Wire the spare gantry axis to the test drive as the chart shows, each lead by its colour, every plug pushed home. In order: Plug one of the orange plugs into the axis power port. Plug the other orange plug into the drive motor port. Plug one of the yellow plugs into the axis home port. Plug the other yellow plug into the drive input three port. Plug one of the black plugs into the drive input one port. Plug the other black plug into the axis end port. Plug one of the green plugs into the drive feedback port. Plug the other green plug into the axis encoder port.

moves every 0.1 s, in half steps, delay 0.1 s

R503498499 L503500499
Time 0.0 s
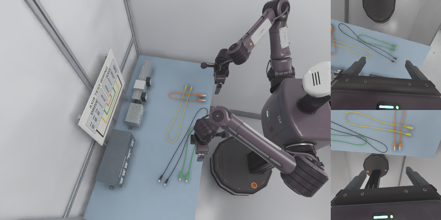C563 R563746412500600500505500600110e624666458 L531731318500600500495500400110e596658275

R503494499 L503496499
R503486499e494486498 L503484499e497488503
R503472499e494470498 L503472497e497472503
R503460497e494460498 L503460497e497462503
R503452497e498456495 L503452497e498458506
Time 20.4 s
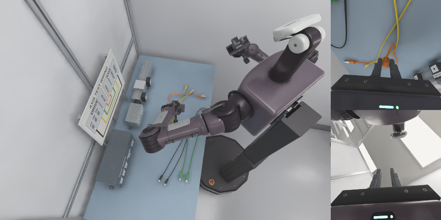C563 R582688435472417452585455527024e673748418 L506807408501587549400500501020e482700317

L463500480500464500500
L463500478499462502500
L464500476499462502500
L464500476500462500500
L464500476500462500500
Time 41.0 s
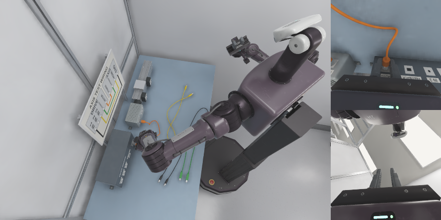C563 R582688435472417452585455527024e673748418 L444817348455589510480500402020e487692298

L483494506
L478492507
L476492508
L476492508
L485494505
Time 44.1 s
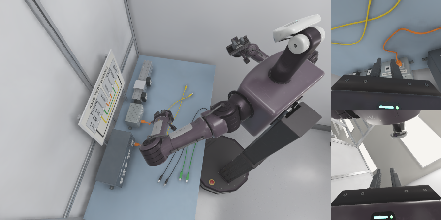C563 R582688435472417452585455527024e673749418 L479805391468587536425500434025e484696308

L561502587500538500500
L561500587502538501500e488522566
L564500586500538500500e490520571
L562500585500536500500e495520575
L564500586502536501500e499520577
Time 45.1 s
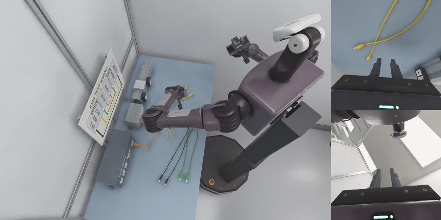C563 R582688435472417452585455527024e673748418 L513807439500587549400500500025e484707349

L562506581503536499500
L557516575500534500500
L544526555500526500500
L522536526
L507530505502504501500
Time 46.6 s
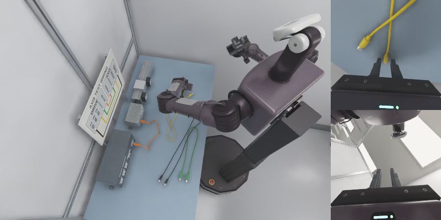C563 R582688435472417452585456527024e673749418 L527825459515587548405500530025e498718369

hold
L499500497500500500475
hold
hold
hold
hold
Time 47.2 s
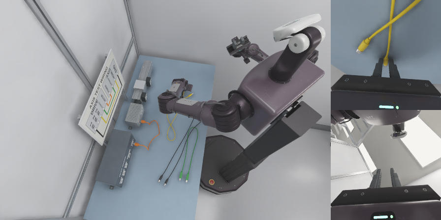C563 R582688435472417452585456527024e673749418 L527825459515586548405500530012e498718369

hold
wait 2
L500476500
L500450500500498500500
L497428497500496500500
L492420493500492500500e470458484
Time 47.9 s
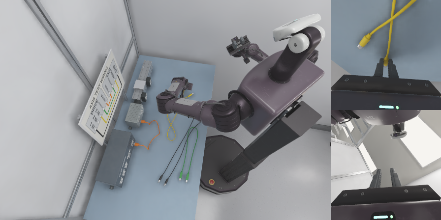C563 R582688435472417452585456527024e673749418 L527818459514587548404500529012e494714366

L480434486500480500500
L467458481500470500500
L461482479500466500500
L459496478498464499500
L460502476498462499500
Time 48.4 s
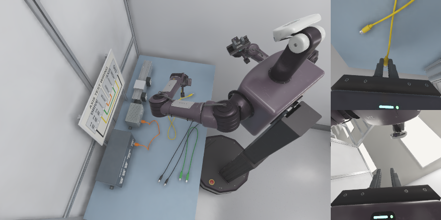C563 R582688435472417452585455527024e673748418 L519806455503587550400500506012e488710359

L462500477500464500500
L462500475500464500500e497504486
L460500476500464500500e498504489
L460500476499464502500e500506489
L460502474499464502500e500508489
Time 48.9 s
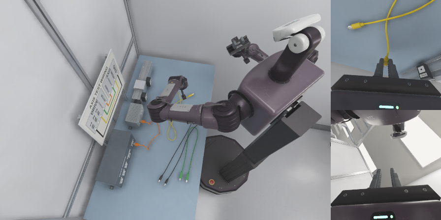C563 R582688435472417452585455527024e673748418 L508807449486587547404500471012e487711354

L462502475500464500500e501508492
L460500474500462500500e501508492
L460500474500462500500
L461502473500464500500
L461500473500464500500
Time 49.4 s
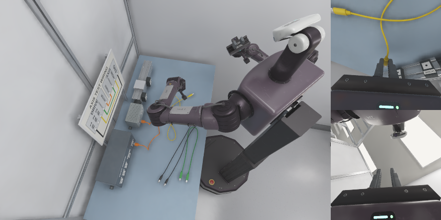C563 R582688435472417452585455527024e673749418 L497807442470587539421500439012e487714350

L463500473499464502500
L462500475499464502500
L465502474500464500500e507510505
L463500473500464500500e506508507
L463500473500464500500
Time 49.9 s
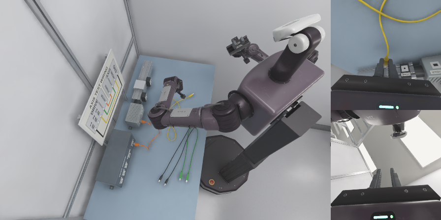C563 R582688435472417452585455527024e673749418 L486808436459587527446500416012e489717350

L463500473500464500500
L460504474500464500500
L454518481498470499500
L450530490500478500500
L456532497500488500500
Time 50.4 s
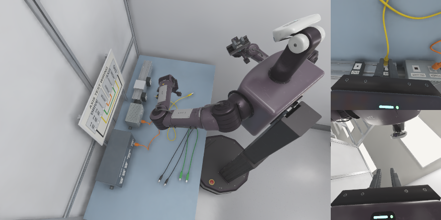C563 R582688435472417452585455527024e673749418 L474811430453588512475500403012e491720351

L468526501500496500500
L485512501
hold
hold
hold
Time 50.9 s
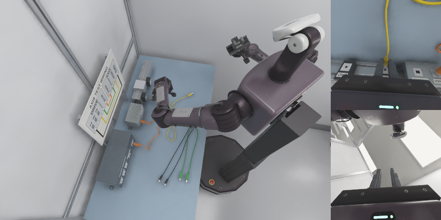C563 R582688435472417452585455527024e673749417 L468816430453588510478500402012e492721353

hold
L501500498
hold
hold
hold
L490498498
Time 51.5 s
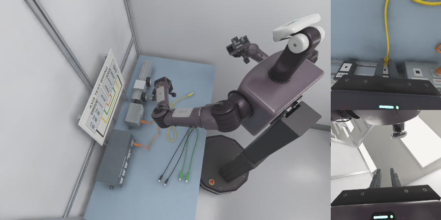C563 R582688435472417452585455527024e673749418 L468816430453588510478500402012e492721353

L480498501501498503500
L480498501e499492515
L487500501500500500500e500492513
L489498502
L491498501
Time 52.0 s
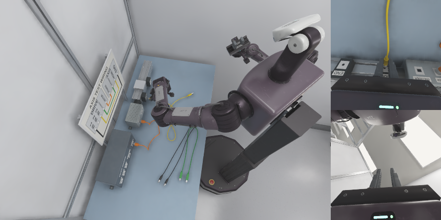C563 R582688435472417452585455527024e673749418 L464816431452587510479500402012e492720354

L491496501
L487496501
hold
L489496500
hold
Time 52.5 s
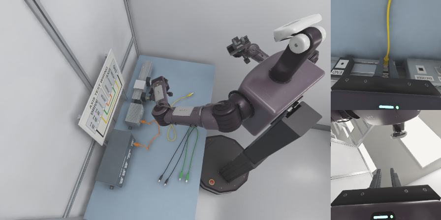C563 R582688435472417452586456527024e673749418 L463816431453588510479499402012e492720355

hold
L487496500
L482494502502500501500
L475494504
L471492504501498503500
L473492503
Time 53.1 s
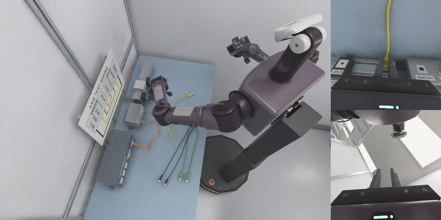C563 R583688435472417452586456527024e673749418 L461816432455589510478500402012e492719356

L480494501
L492496499
L503498497
L506498496
hold
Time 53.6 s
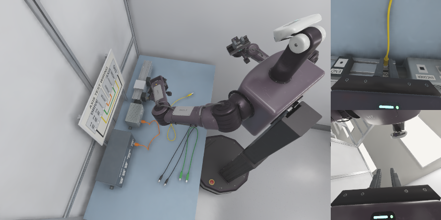C563 R582688435472417452585455527024e673749418 L461816432453588510479500402012e492720355

hold
hold
L504498495500500500515
hold
hold
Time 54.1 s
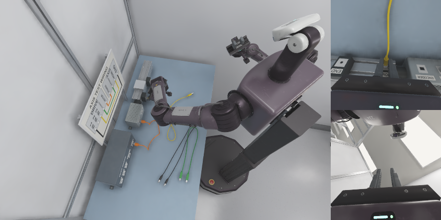C563 R582688435472417452585455527024e673748417 L461816432453588510479500402012e491719354

hold
hold
hold
L504496500
L513476499
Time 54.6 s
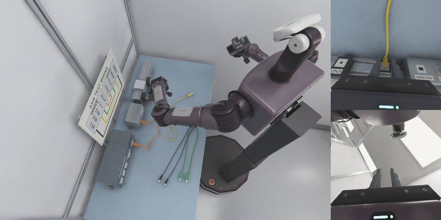C563 R582688435472417452585455527024e673748418 L462816431453588510479500402027e492720354

L524454494500502500500
L536442494500510500500
L548446499499522502500e484480481
L545466504499530502500e485480484
L538488508500534500500e489484485
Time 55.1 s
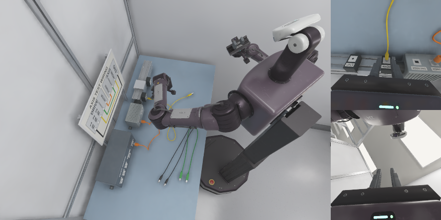C563 R582688435472417452585456527024e673748417 L471804431454587516468500405027e488715348

L535500509500538500500
L534502511500538500500
L535502509500538500500
L537500510500538500500
L538500508500538500500
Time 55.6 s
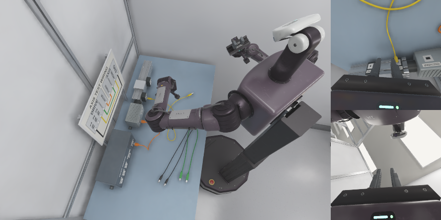C563 R582688435472417452585455527024e673748418 L480804434462588530437499423027e485712344

L538500508500538500500
L538500508502538501500e493486495
L537500510503538499500
L538500508501538498500
L538500506500538500500
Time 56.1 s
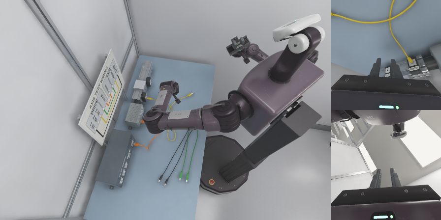C563 R582688435472417452585455527024e673749418 L490805437476587542413500450027e484709341

L536500507500538500500
L538502508500538500500
L538502506502538501500
L540500507502538501500e498492510
L538500506500538500500
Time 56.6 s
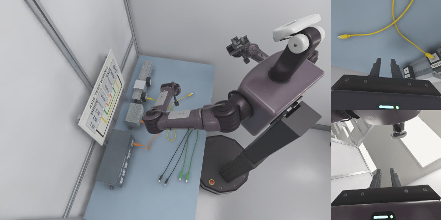C563 R582688435472417452585455527024e673749418 L500805439492587549401500485027e483708342

L538500506500538500500
L537502503500538500500
L538500506501538498500
L539500504501538498500
L539500504500538500500
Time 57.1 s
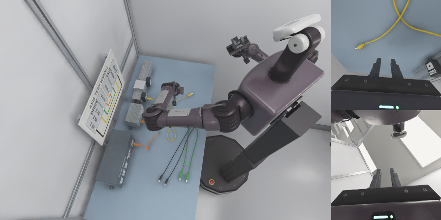C563 R582688435472417452585455527024e673749418 L511806441511587548402500522027e483707345

L537500503500536500500e502492529
L537500503500536500500
L538500501500538500500
L540500502500538500500
L538500501500538500500
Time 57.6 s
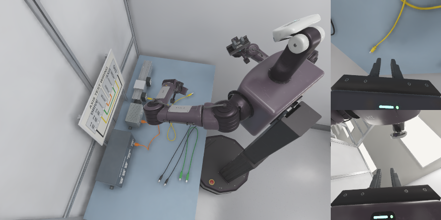C563 R582688435472417452585455527024e673749417 L521806442527587541416500555027e484705352

L536500501500538500500
L535500503500538500500
L536504501500538500500
L536514501500536500500e519498546
L532524501500532500500e524504550
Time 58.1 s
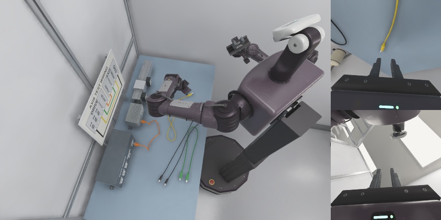C563 R582688435472417452585456527024e673749417 L532808442541587528444500583027e488704363

L519534501500520500500e523514534
L510538497500508500500e519520522
L503524497
hold
L499498497
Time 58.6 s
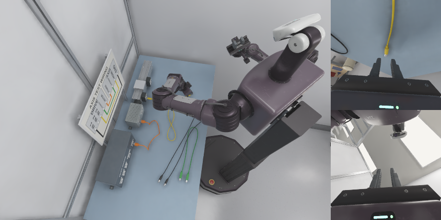C563 R582688435472417452585456527024e673749418 L535815443544587523452500588027e491707368

hold
hold
hold
hold
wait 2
L501520498
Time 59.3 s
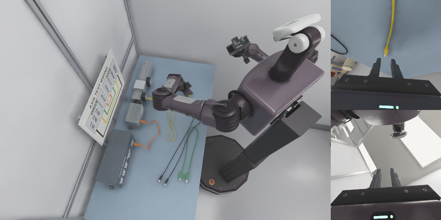C563 R582688435472417452585456527024e673749418 L534815443544587524452500588027e491707368

L501540498
L503546499
L501538498
L501522498
hold
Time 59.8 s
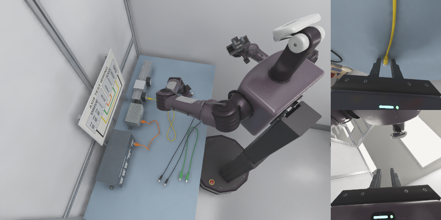C563 R582688435472417452585456527024e673749418 L534825443544587524452500588027e496713370

L501498496
L501498496500498500473
hold
hold
hold
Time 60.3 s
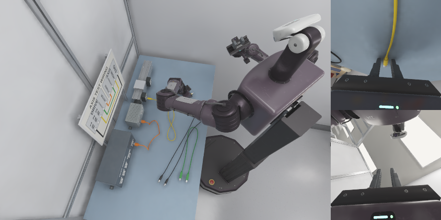C563 R582688435472417452585456527024e673749418 L535825443543587524451500587025e496714370

hold
hold
hold
hold
L501474498
L499448497
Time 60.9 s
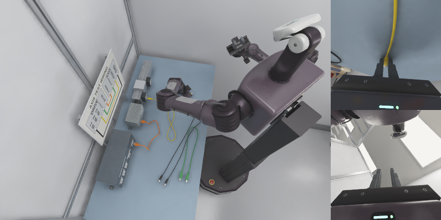C563 R582688435472417452585456527024e673749418 L535823443544587524451500587011e495713369

L495426492500496500500
L491420479501492498500e462454464
L476436461501480498500
L464460442500470500500
L457482433500464500500
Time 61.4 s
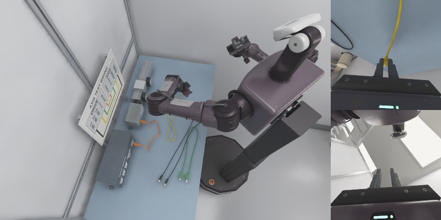C563 R582688435472417452585456527024e673748418 L529806435539587530439500579011e484703354

L456496430500464500500
L455500432500464500500
L457502433500462500500
L457502433500462500500e496486419
L456502430500462500500e499480423
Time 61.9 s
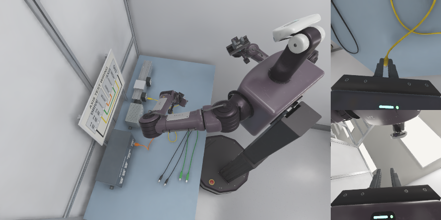C563 R582688435472417452585455527024e673748418 L517806417526587542415500553011e480700329

L456500430500462500500
L458500429500464500500
L456500430500464500500
L456502430500462500500
L456500430500462500500
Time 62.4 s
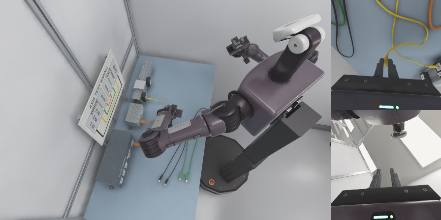C563 R582688435472417452585455527024e673749418 L504806398510587549402500520011e483696309

L456500430500464500500
L456500430500464500500
L456500430500462500500
L456500428500462500500
L456502428499464502500
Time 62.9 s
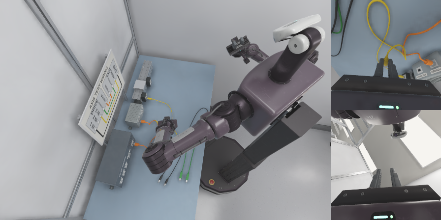C563 R582688435472417452585455527024e673749418 L491807378493587549401501484011e489689294

L456502428499464502500
L456500428500462500500
L457500426500462500500
L457500426500462500500
L457500426500462500500
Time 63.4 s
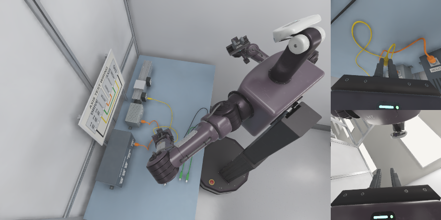C563 R582688435472417452585455527024e673749418 L478807358476587543413500450011e494683286

L457500426498462499500
L457500426498464499500e515490482
L457500426499464502500e515492482
L457498426499462502500
L457498426500462500500
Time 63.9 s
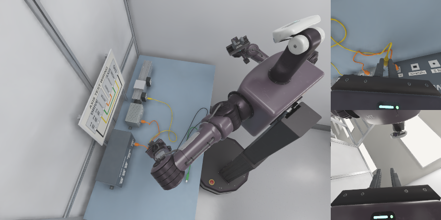C563 R582688435472417452585455527024e673749418 L465808338462587531437500423011e499679282

L459500427500464500500
L460500425500462500500
L460500425500462500500
L457502426500464500500
L452516441498470499500
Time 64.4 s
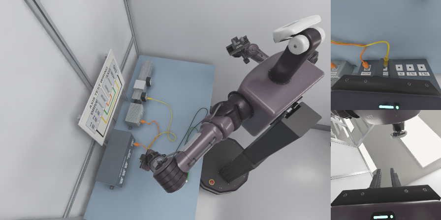C563 R582688435472417452585455527024e673749418 L453808318454587516467501405011e500677280

L449528460498478499500
L455532483499486502500
L467528496
L486514503
hold
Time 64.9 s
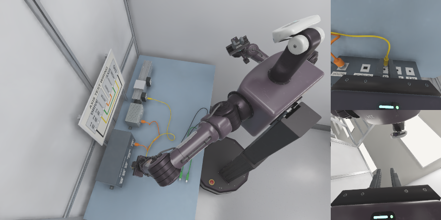C563 R581688435472417452585455527024e673749418 L442816313453587510478500402011e495684286

L504496500500500500500
hold
hold
L492498504
L483498504499500497500
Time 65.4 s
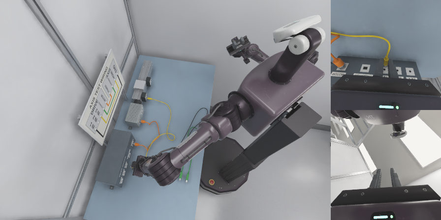C563 R582688435472417452585455527024e673749418 L441816313453588510479500402011e495684286

L483498504
L488496504
L491496501
L493498502
L490498503
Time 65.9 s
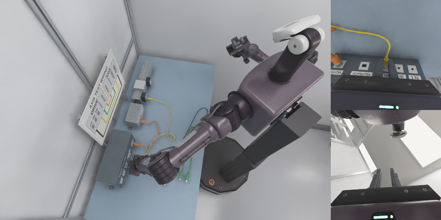C563 R582688435472417452585455527024e673749418 L438816314454588510478500402011e494684287

L489496502
L489496502
hold
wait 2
L489496502
L482496504
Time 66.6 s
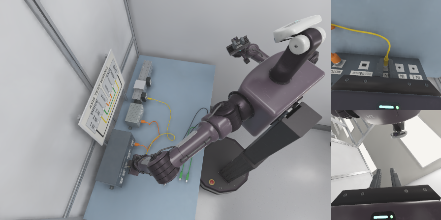C563 R582688435472417452585455527024e673749418 L437816314455589510478500402011e493685288

L474494505
L470494506
hold
hold
L491496501
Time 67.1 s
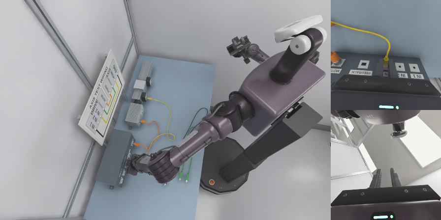C563 R582688435472417452585456527024e672749418 L435816314456589510478500402011e493685288

L503498499
L505498498
hold
L504498500
hold
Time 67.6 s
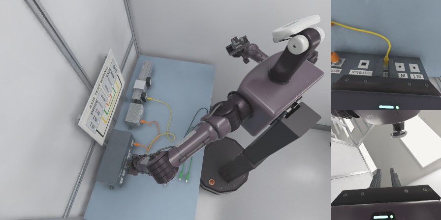C563 R581688435472417452585455527024e673749418 L435816314454588510478500402011e493685288

hold
hold
L507498498
L510498497
hold
hold
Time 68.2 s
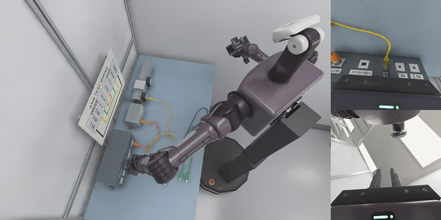C563 R581688435472417452585455527024e673749418 L435816314453588510479500402011e493685288

L510498497501500498516
hold
hold
L511498498498500499500
hold
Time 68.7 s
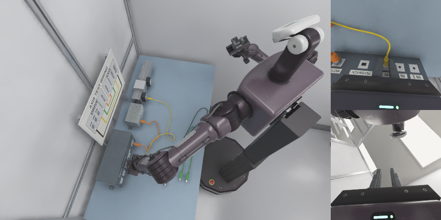C563 R582688435472417452585455527024e673749418 L437816314454588510479500402028e494685287

hold
L500496500
L507482498
L518462496
L537442492500500500497
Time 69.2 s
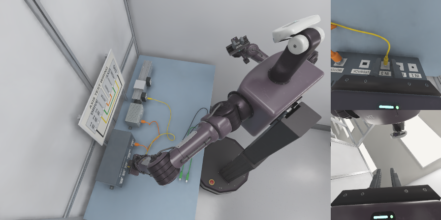C563 R581688435472417452585455527024e673749418 L438812314454588510479500402027e496682284

L555428489
L570430484e565448445
L579438483
L585446483
L588448482
